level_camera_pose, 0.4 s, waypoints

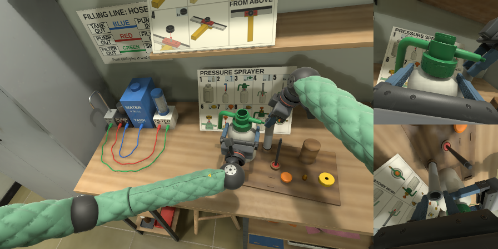R 192 640 551, -33 93 19, -49 0 -87, 38. L 89 659 545, 33 0 95, 95 0 -33, 105. Base. Camera 842, -14 73 67, 98 19 0
R548660388467593519451500413038 L522665386533500595595500467105 B500500500

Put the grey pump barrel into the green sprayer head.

R548638388467593519451500413029 L522665386533500595595499467090
